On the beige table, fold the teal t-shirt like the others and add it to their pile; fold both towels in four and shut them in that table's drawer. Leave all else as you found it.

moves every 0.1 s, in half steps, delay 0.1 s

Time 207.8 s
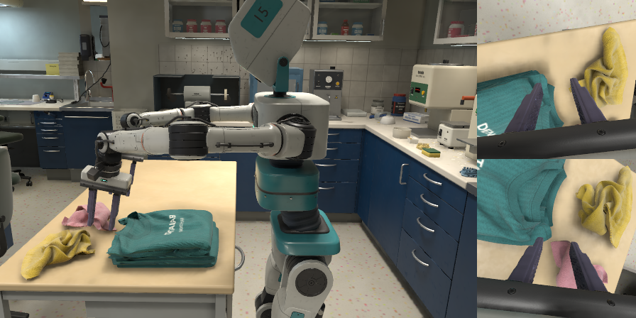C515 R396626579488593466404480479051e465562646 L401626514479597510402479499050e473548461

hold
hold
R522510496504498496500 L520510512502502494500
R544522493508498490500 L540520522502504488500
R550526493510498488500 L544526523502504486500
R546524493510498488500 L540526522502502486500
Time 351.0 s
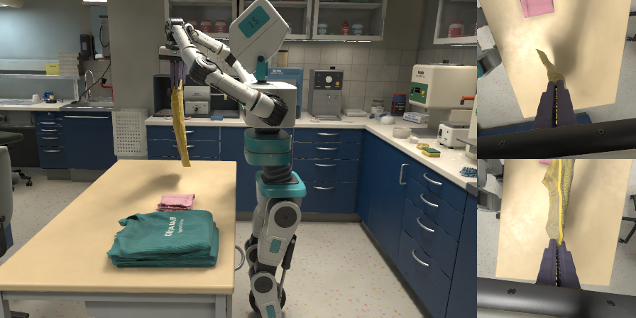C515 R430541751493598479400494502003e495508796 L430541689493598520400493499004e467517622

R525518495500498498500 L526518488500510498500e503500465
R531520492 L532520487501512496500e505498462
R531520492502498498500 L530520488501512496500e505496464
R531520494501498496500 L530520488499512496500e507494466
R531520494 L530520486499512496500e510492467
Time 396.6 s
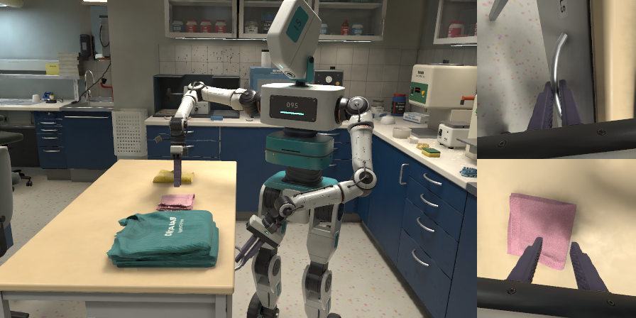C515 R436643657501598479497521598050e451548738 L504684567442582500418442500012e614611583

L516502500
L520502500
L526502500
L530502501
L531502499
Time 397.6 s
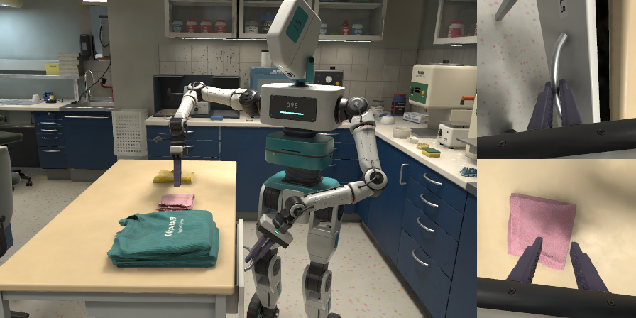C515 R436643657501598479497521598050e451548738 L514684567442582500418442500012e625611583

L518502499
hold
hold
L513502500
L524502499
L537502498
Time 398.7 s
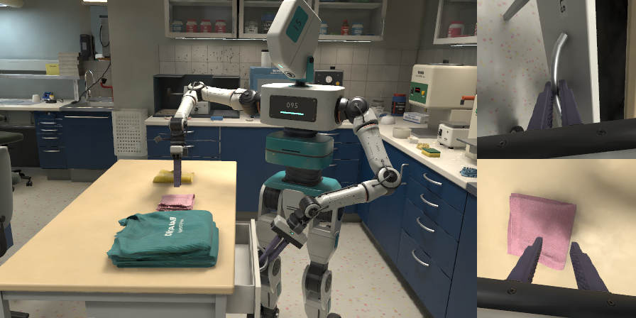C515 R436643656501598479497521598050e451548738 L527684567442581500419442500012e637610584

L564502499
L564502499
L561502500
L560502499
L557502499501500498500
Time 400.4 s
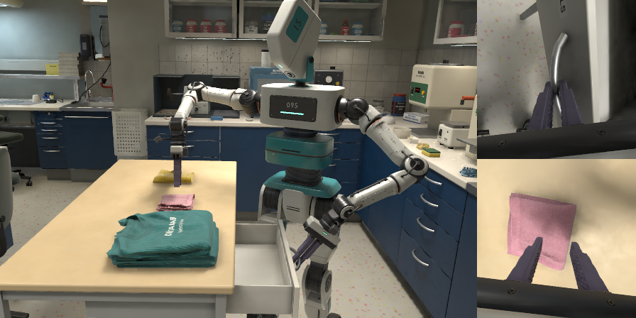C515 R436643657501598479497521598050e451548738 L554684567441581500419441500012e660600587

L521502499
L520502498498500499500
L520502498
L520502498
L520502498
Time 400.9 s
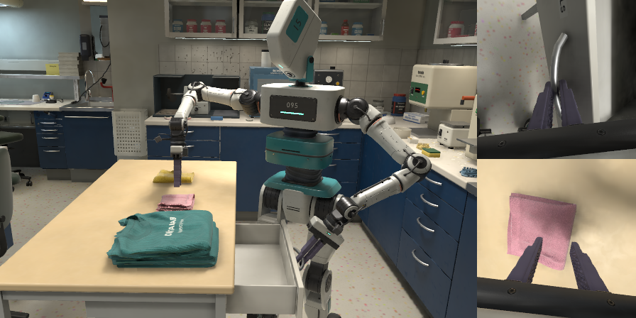C515 R436643657501598479497521598050e451548738 L558684567441581500419441500012e662598588

L520502498
L520502498
L520502498
L520502498
L520502498
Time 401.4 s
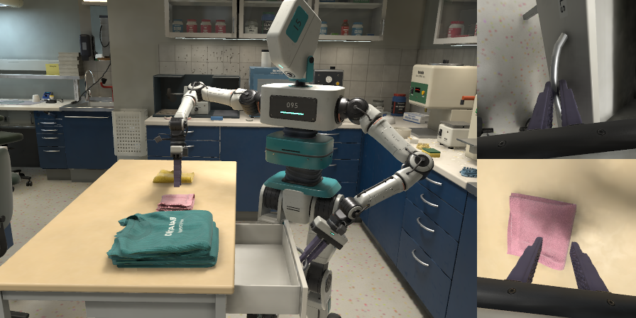C515 R436643657501598479497521598050e451548738 L561684567441581500419441500012e665596588

L520502498
L520502498
L521502499
L521502499
L520502498
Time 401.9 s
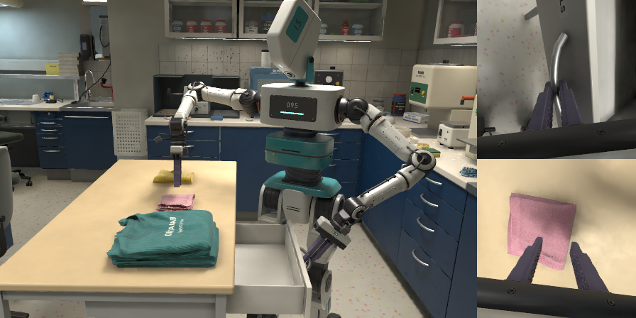C515 R436643657501598479497521598050e451548738 L564684567441581500419441500012e667595588

L520502498
L520502498
L520502498
L520502498
L521502499
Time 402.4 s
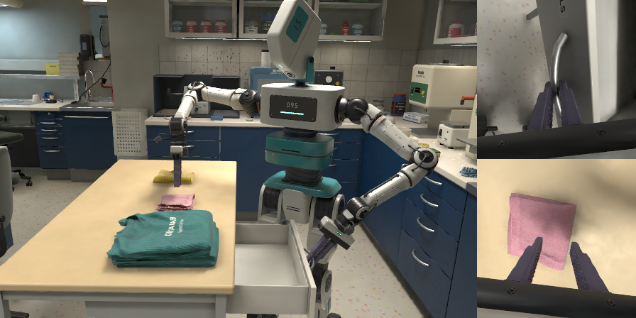C515 R436643657501598479497521598050e451548738 L567684567441581500419441500012e669593589

L521502499
L520502498
L520502498
L520502498498498499500
L520502498
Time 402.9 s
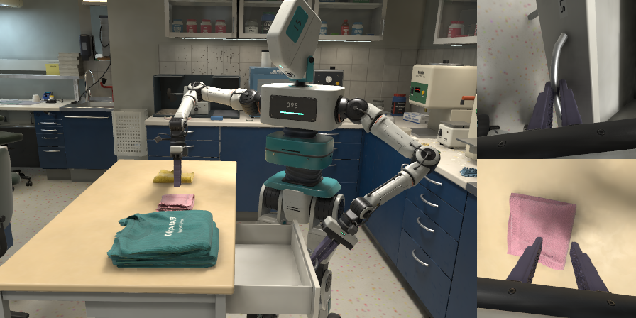C515 R436643657501598479497521598050e451548738 L570684567441581500419441500012e670591589

L520502498
L517502498
L514502498
hold
hold
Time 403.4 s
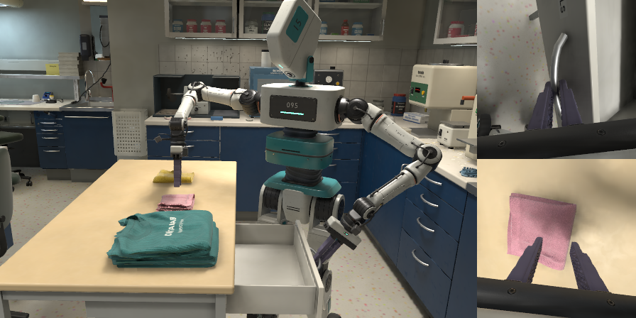C515 R436643657501598479497521598050e451548738 L572684567441581500419441500012e672590590

hold
R502516501
R502534501
R502540501
R502540501
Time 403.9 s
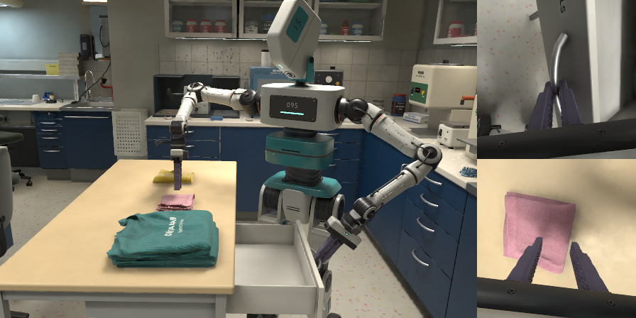C515 R436648657501598479497521598050e450549737 L573684567441581500419441500012e672590590

R502538501
R500536503
R500522500502500501500
hold
hold
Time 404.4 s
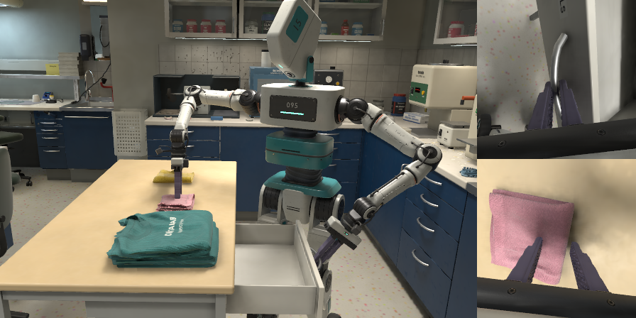C515 R436657657501598480497520598050e448553735 L573684567441581499419441500012e672589590

hold
hold
hold
R500498500
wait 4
R500504500
R500506500
R502508501
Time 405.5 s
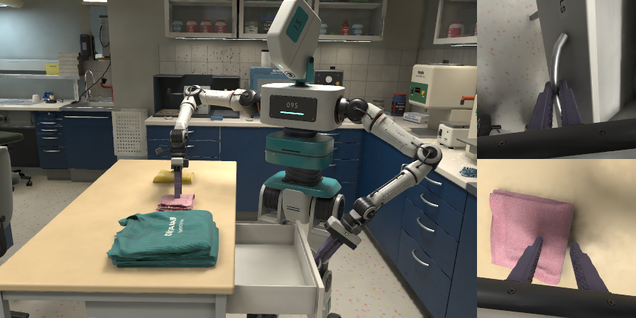C515 R436657657501598480497520598050e448553734 L573684567441581499419441500012e672589590

R502508501
R500506500
R500506500500500500495
R502506501
hold
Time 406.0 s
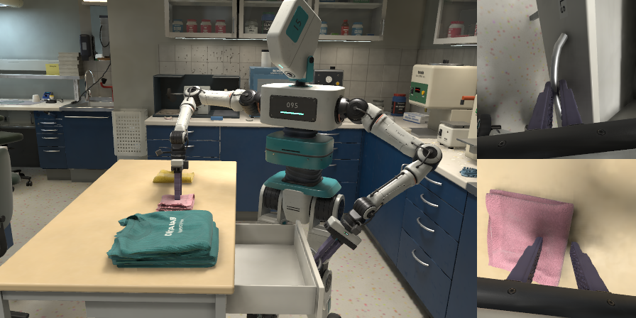C515 R436658657501598480497520598050e448554734 L573684567441581499419441500012e672589590

hold
R500504500
R500506500
hold
hold
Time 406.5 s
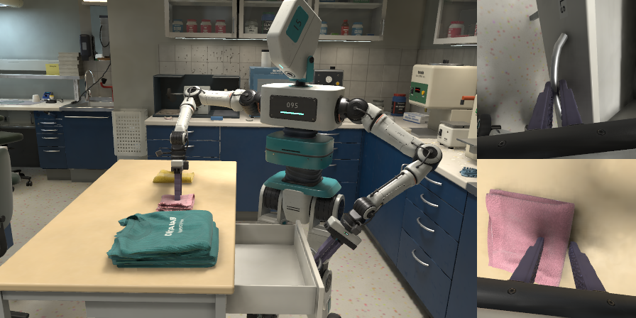C515 R436659657501598479497521598045e448554734 L573684567441581499419441500012e672590590

R502506501500500500495
hold
R502506504503500500495
hold
hold
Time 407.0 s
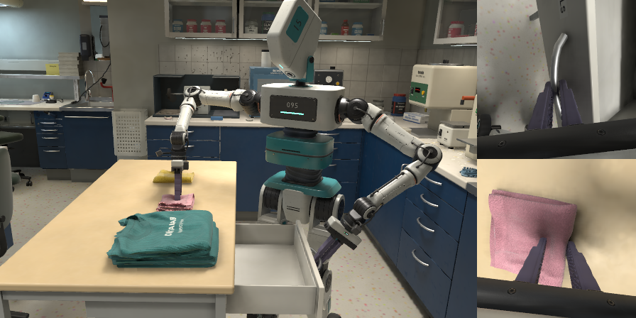C515 R436659656500598478497522598036e448554734 L573684567441581499419441500012e672590590

hold
R502508504503500500495
hold
R501506506
hold
R501508506503500500496
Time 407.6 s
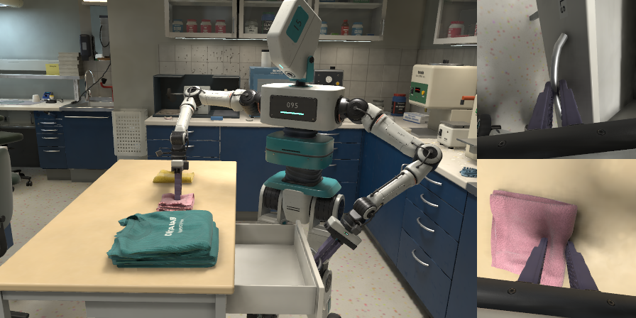C515 R436659656500598478497522598032e448554734 L573684567441581499419441500012e672590590

hold
R501506506
hold
R502508504503500500495
hold
R501506506
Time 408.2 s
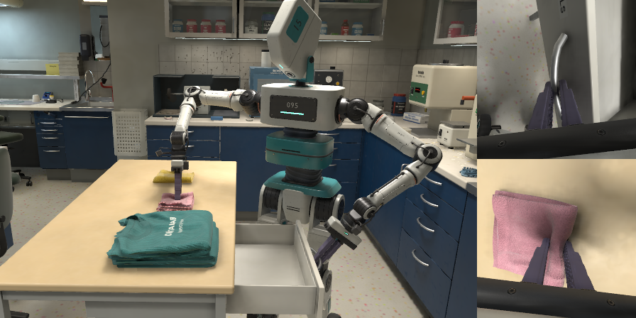C515 R436659656500598478497522598026e448554734 L573684567441581499419441500012e672590590

hold
R502508504503500500494
hold
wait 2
R502508504503500500494
hold
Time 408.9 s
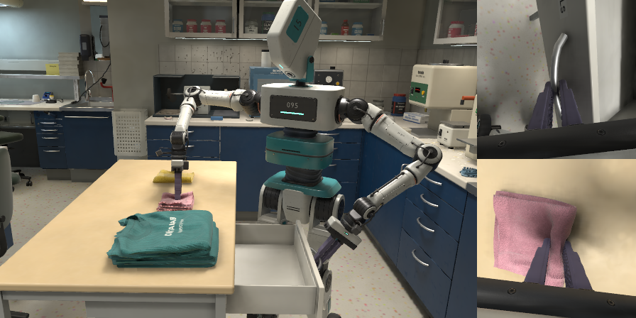C515 R436659656500598478497522598020e448554734 L573684567441581499419441500012e672590590

R502508504503500500490
R502510504503500500490
R502510504501500498491
R502508504501500498491
R500508503503500500492
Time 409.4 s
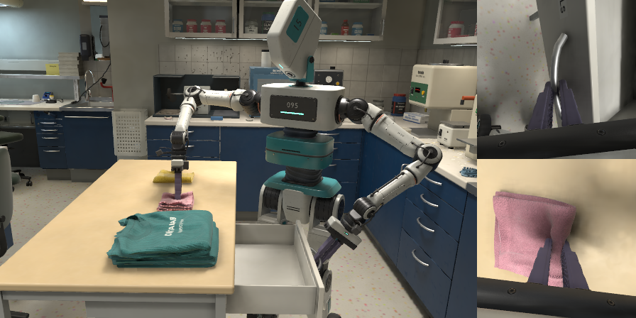C515 R436659657500598478497522598017e448554734 L573684567441581499419441500012e672590590

hold
hold
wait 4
R500494500
R503486500
R504480495501498498492
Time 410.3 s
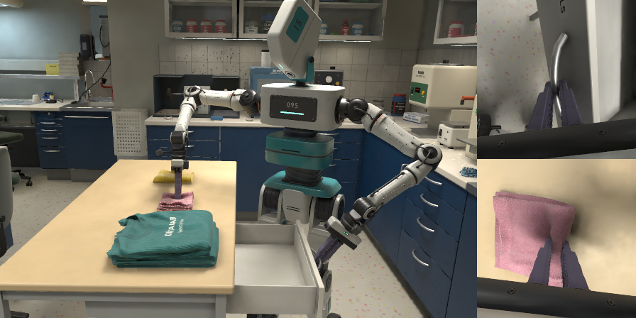C515 R436658657500598479497521598015e448553734 L573684567441581499419441500012e672590590

R503472492501498498492
R503464490500500500493
R503462490
R504460485
R506456482497500500493
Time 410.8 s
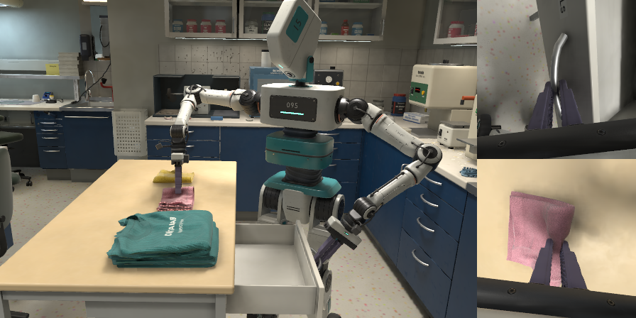C515 R437650655501598479497521598013e449552735 L573684567441581499419441500012e672589590

R509452479496500499493
R510448477496500499493
R512444471496498499500
R515440468496498499500
R517436465496500499500
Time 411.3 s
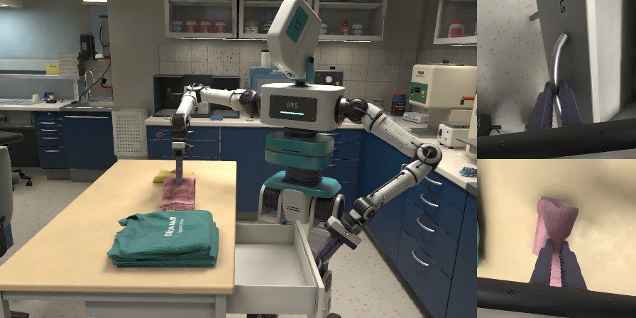C515 R439636649501597476497524597013e449550736 L573684567441581499419441500012e672589590

R517438465496500499500
R510462477497500500500
R503488492
hold
hold
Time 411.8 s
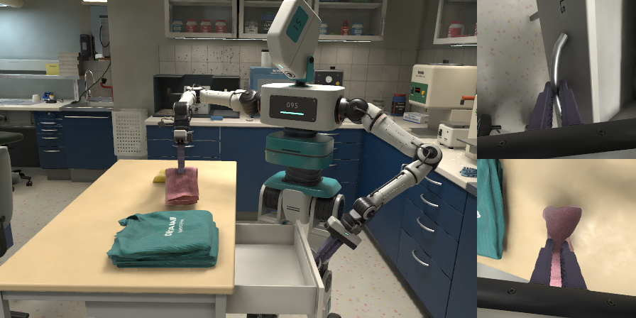C515 R442624642501596474497526596013e448552734 L573684567441581499419441500012e672589590

hold
hold
hold
hold
hold
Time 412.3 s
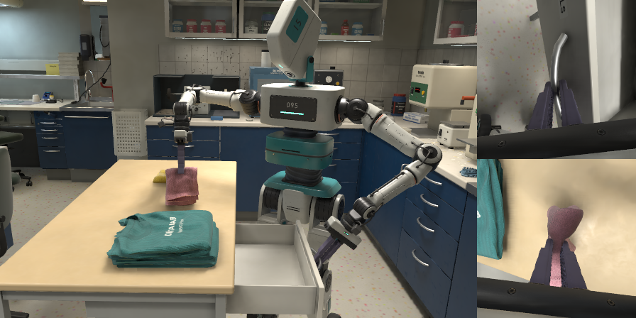C515 R442624642501596473497527596013e448552734 L573684567441581499419441500012e672589590

hold
hold
hold
hold
hold
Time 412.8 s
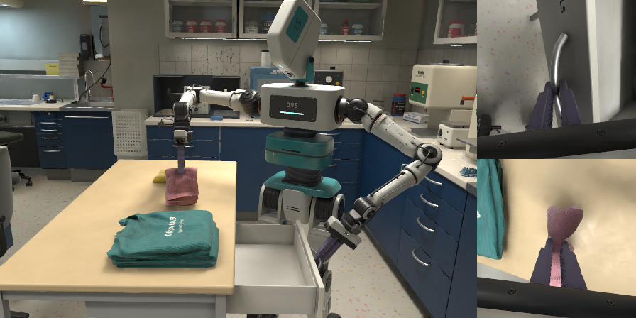C515 R442624642501596473497527596013e448552734 L573684567441581499419441500012e672589590

hold
hold
R530494491
R558490482497500500500
R569490478497502500500
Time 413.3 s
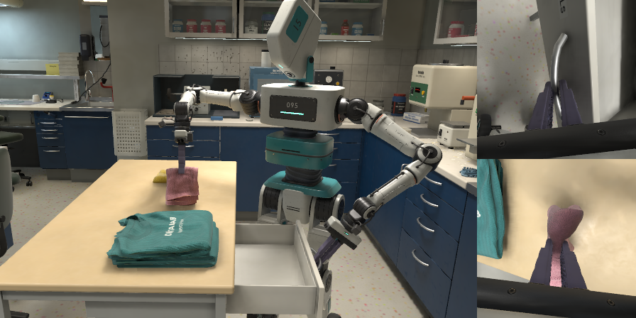C515 R445624641501596473497527596013e448552734 L573684567441581499419441500012e672589590

R567492476
R565492472498500499500
R563494471498500499500
R563494468498502499500
R563496468
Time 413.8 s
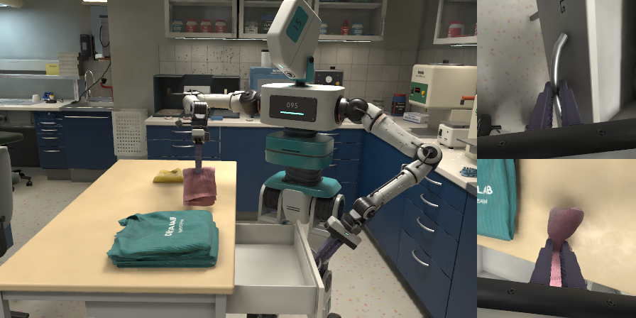C515 R465622634501596471498529596013e443561723 L573684567441581499419441500012e672589590

R562498467497502500500e486538433
R561498464e487534429
R561498461
R561498461498500499500
R561498461497502500500
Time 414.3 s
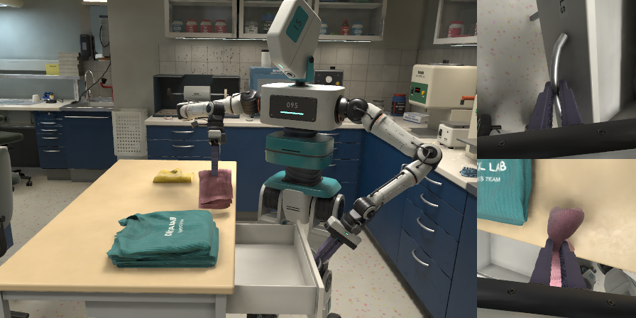C515 R480621625500595470499530595013e440569707 L573684567441581499419441500012e672589590

R561498461
R561500459497500500500
R561502454
R564504448496500499500
R564504444
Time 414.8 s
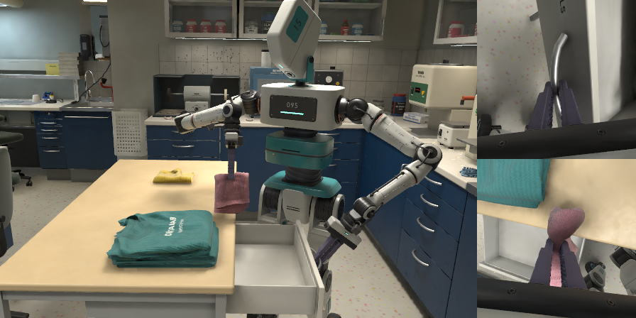C515 R497621613500595468500532595013e443579682 L573684567441581499419441500012e672589590

R564508441496500499500e538514413
R562508437
R559508435496500499500
R556510435
R552512434496500499500
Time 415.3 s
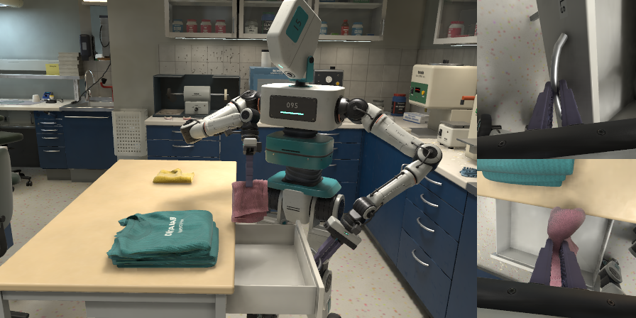C515 R514623596500594466501534594013e454583658 L573684567441581499419441500012e672589590

R546512435494498501500
R537512437494498501500
R528512438496500499500
R521516438496500499500
R515518438493500499500
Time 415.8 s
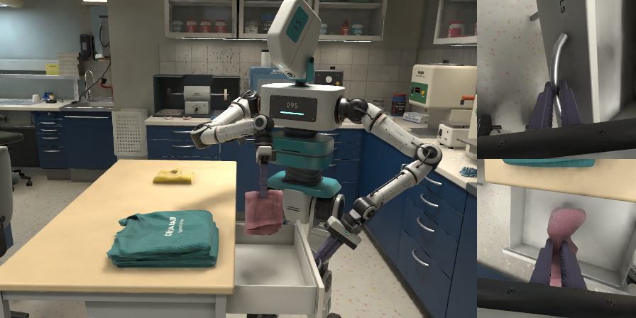C515 R525627579500593463500537593013e466585645 L573684567441581499419441500012e672589590

R512520436
R509522433496500499500
R508524432494500501500
R506528434493500499500
R505530435493500499500
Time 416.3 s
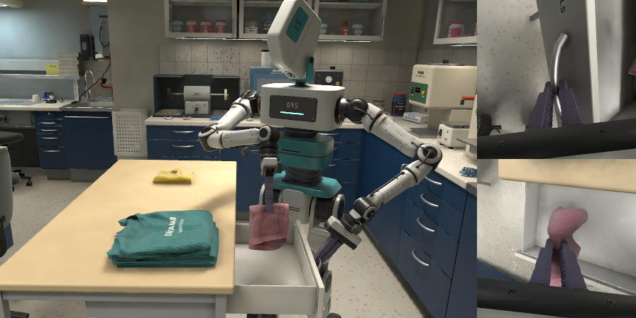C515 R528633560500591459500541591013e475586638 L573684567441581499419441500012e672589590

R502532436493500499500
R503532438
R502532443494500501500
R501532450493500499500
R501532457493498499500
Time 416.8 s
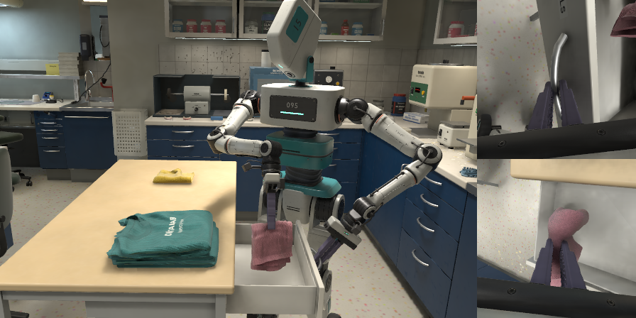C515 R529643542500589455501545589012e486587632 L573684567441581499419441500012e672589590

R501530460
R502528466497500500500
R502528468497502500500
R501530470497500500500
R500530474496500499500
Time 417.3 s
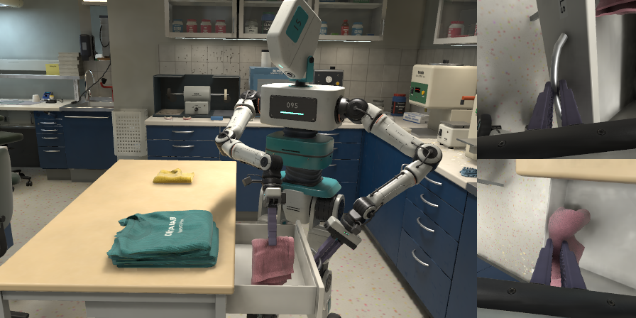C515 R529650533500588452500548588012e492588630 L573684567441581499419441500012e672589590

R500530477
R500532480497500500500
R500528484
R499518492497500500500
hold
